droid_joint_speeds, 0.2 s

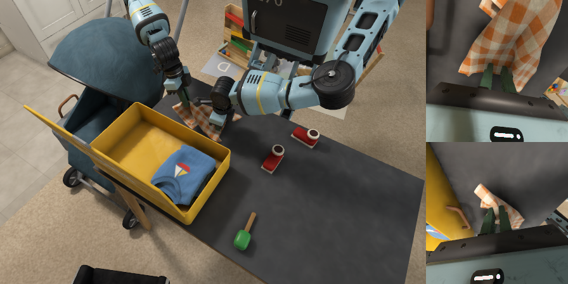R joints 83 56 -97 114 72 -52 134, 391 -199 68, 3 34 -94, -97 -23 -12, 11. L joints 87 4 -107 80 -103 64 1, 383 -58 16, -11 -11 -99, -98 -17 13, 18. Torso joints 459. Base. Camera 927 246 806, -48 -30 -82, -53 85 0

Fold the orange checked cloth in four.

[-0.01, 0.00, 0.00, 0.01, -0.01, 0.00, 0.01, 0.94, 0.02, 0.00, -0.04, 0.11, -0.09, 0.01, 0.14, 0.78, 0.000, 0.000, 0.000, 0.00]
